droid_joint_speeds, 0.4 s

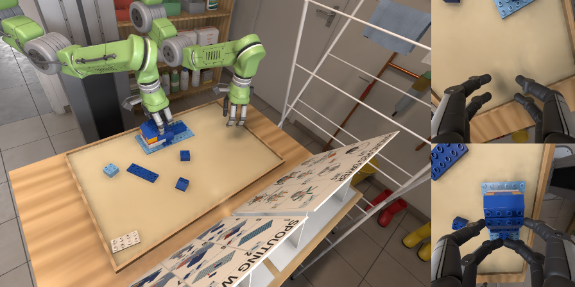R joints -33 -27 82 57 139 135 -13, 397 60 926, 0 19 -98, -100 1 1, 61, tips 18 -36 146, 18 41 147, -18 7 140, -18 -7 140. L joints 13 -6 59 64 106 164 65, 499 292 928, 0 -1 -100, -88 47 -1, 41, tips 18 29 147, 18 -29 147, -18 -29 147, -18 29 147. Torso joints 719. Base. Camera 921 -207 1448, -48 51 -71, 61 78 15

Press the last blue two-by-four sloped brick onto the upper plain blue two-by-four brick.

[0.00, 0.02, 0.13, -0.07, -0.10, 0.15, -0.09, 0.34, 0.000, -0.033, 0.000, 0.000, 0.033, 0.000, 0.000, 0.077, 0.017, 0.000, -0.079, 0.017, 0.00, 0.00, 0.00, 0.00, 0.00, 0.00, 0.00, 0.67, 0.000, 0.000, 0.000, 0.000, 0.000, 0.000, 0.000, 0.000, 0.000, 0.000, 0.000, 0.000, 0.000, 0.000, 0.000, 0.000]
